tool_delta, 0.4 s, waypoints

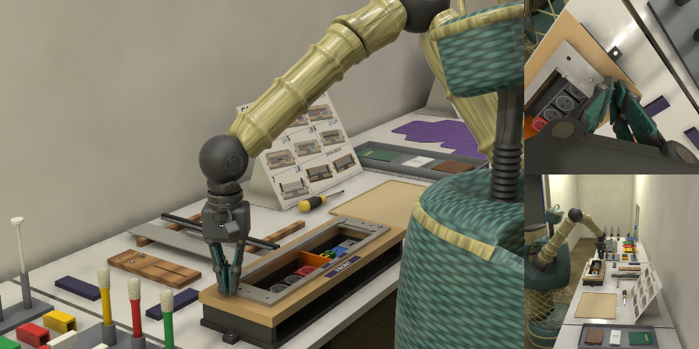R -73 604 1270, 1 100 -1, -99 1 12, 7. Base. Camera 698, -1 30 95, 100 2 0

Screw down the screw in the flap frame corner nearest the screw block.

R499499499500499500511
